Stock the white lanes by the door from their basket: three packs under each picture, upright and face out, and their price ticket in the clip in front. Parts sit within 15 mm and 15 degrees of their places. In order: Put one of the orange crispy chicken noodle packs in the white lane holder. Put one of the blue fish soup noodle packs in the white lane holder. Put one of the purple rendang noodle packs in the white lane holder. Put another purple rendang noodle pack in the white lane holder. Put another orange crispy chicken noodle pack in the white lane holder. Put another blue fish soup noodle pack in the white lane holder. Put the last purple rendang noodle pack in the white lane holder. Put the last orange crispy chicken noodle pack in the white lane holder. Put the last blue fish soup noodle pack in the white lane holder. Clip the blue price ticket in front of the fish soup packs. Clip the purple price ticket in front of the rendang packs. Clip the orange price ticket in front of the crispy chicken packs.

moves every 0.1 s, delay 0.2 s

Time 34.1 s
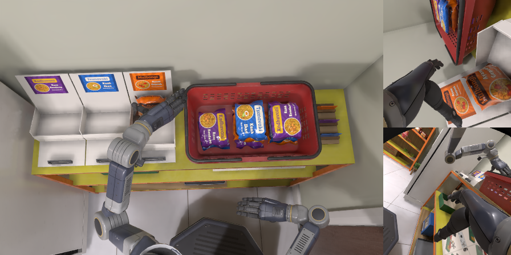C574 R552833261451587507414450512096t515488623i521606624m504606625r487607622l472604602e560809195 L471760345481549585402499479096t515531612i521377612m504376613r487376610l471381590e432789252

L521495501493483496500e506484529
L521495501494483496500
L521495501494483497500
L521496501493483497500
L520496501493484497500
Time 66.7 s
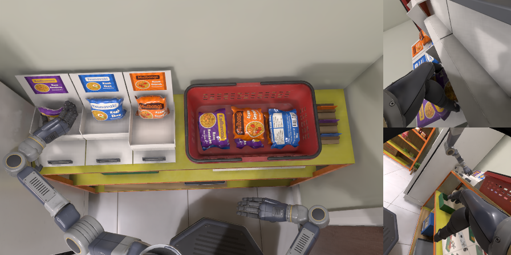C574 R552833261451587507414450512096t515488623i521606624m504606625r487607622l472604602e560808195 L382788345484532593401496485081t515508624i521412625m504412625r487418621l472415609e416775242

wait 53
Lt500499500i500499500m500498500r500497501l500498500
L501499500t500505498i500489499m500488499r500485500l500488496
L501499501t500511495i500478495m500479497r501481499l501481493
L502499501t500513494i500477494m500475495r501474495l500478489
L502500502t500510495m500479495r500480495l500484490
L501500503t500504497m501486495r500487496l500492494
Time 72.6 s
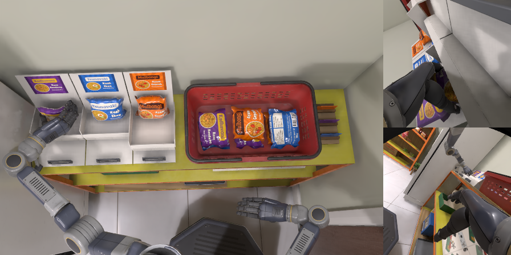C574 R552833261451587507414450512096t515488623i521606624m504606625r487607622l472604602e560808195 L382787345484532593401496485096t515513622i521401624m504403624r487405622l472403606e416775242

L501498502t500500499m501491496l500496497
L501496502l499496497
L501493502t502500501m500498500
L501492500m500503502l499498498
L501494499t501500500m499505503
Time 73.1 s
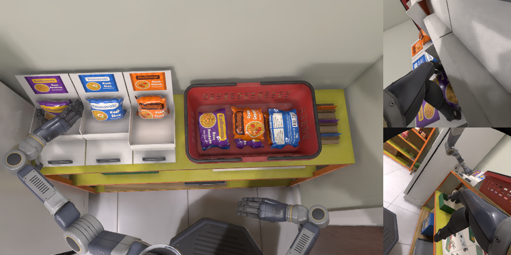C574 R552833261451587507414450512096t515488623i521606624m504606625r487607622l472604602e560808195 L382787347485532593401496485096t515521617i521385619m505379617r488385617l473390598e416774243

Lt499499500m499506503
Lm499505502l499497498
hold
Lm499505501
Lm499506501l500499499
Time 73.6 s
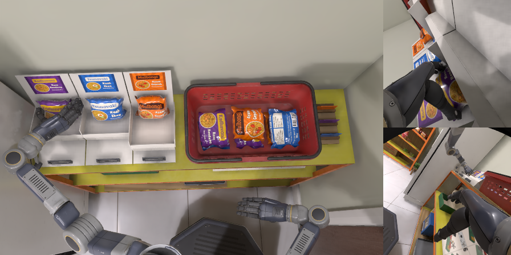C574 R552833261451587507414450512096t515488623i521606624m504606625r487607622l472604602e560808195 L383785347485532593401496485096t516521618i521385619m504382620r488385617l472390598e416774243

Lm499507502
hold
Lm499507502
Lm499508502
hold
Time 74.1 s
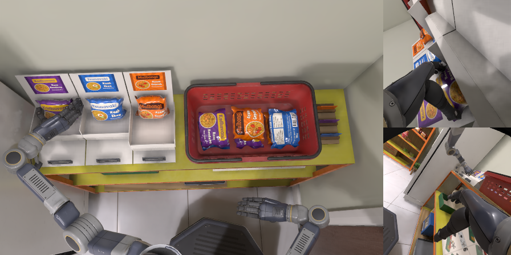C574 R552833261451587507414450512096t515488623i521606624m504606625r487607622l472604602e560808195 L383785347485532593401496485096t516521618i521385619m504382620r488385617l472387596e416774243

Lm499509502
L499496499t499504498i500493495m499501497r500493495l500494495
L499491499t499509495i500491493m499499495r500492494l499493493
L498483496t500509494m499497494r500492494l499494494
L501476492t499506496m500493496
L502469490t500502498m501494498
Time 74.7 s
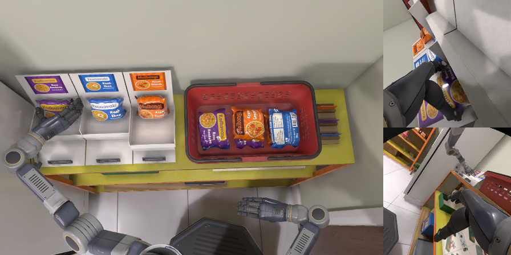C574 R552833261451587507414450512096t515488623i521606624m504606625r487607622l472604602e560808195 L382784347484532593401496485096t515525616i521380615m503384617r488380613l471383592e416773243

L502464489
L505462490500500499500e492490492
L513464493498497497500
L523470497496493495500
L533477501494490492500
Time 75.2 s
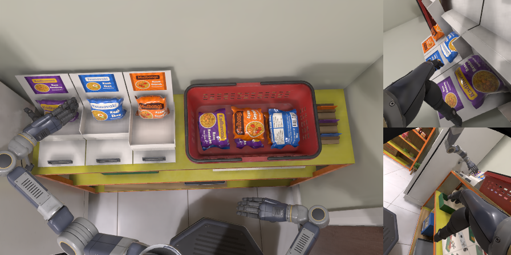C574 R552833261451587507414450512096t515488623i521606624m504606625r487607622l472604602e560809195 L383768343484533593401496485096t515530612i521376612m504376613r488375610l471380589e413770240

L539482503493488489500
L541483503492487488500e501504492
L542484503492487488500e498499494
L542484503493487488500e497495499
L542486503492487488500
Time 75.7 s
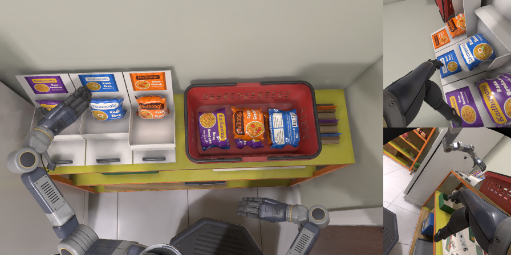C574 R552833261451587507414450512096t515488623i521606624m504606625r487607622l472604602e560809195 L400756343473547584407509466096t515530612i521376612m504376613r488375610l471380589e413773235

L542487502492487488500
L543489501492487488500
L545491499493487487500
L547494498494487487500e498488514
L548497496494488486500
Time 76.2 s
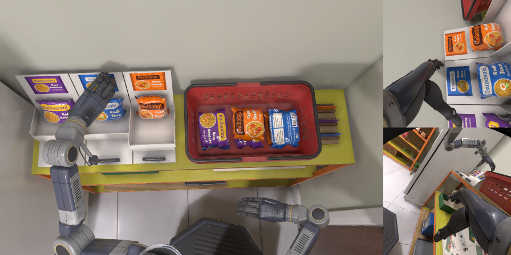C574 R552833261451587507414450512096t515488623i521606624m504606625r487607622l472604602e560809195 L422750345466565568422520441096t515530612i521376612m504376613r488375610l471380589e411768237

L549499495494488486500
L549500494494488486500
L549502493494488486500
L549504491493488486500e510490530
L550506490493487486500e512489532
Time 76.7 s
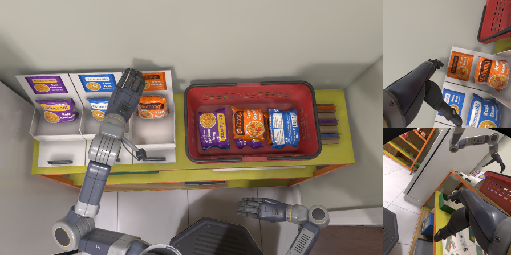C574 R552833261451587507414450512096t515488623i521606624m504606625r487607622l472604602e560809195 L448749343470580552444529423096t515530612i521376612m504376613r488375610l471380589e412763248

L550507490493486488500
L552508489492486489500
L552509488491486490500
L552511488491486491500e536486542
L552511487491485491500e538487539
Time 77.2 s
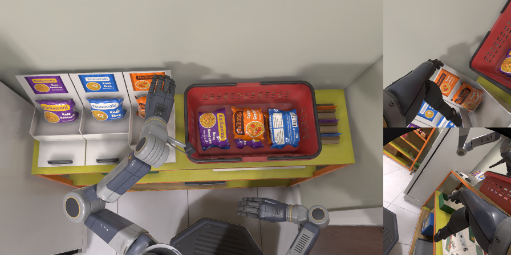C574 R552833261451587507414450512096t515488623i521606624m504606625r487607622l472604602e560809195 L475754338479592535472528408096t515530612i521376612m504376613r488375610l471380589e421758267

L553512486491486491500e539481535
L552513486491486491500e534472529
L543510488493488492500e527473521
L523504493496493495500e514485510
hold
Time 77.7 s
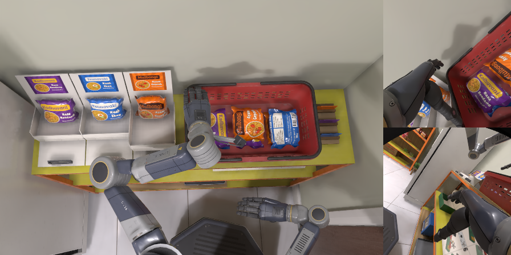C574 R552833261451587507414450512096t515488623i521606624m504606625r487607622l472604602e560809195 L504761331489598514502514401096t515530612i521376612m504376613r488375610l471380589e440748287

hold
hold
L508517503498500500500t500502498i500498498m500497498r500498498l500498498e501496501
L516535506495500500500e503503502
L518541507494501500500m500498499e508513503
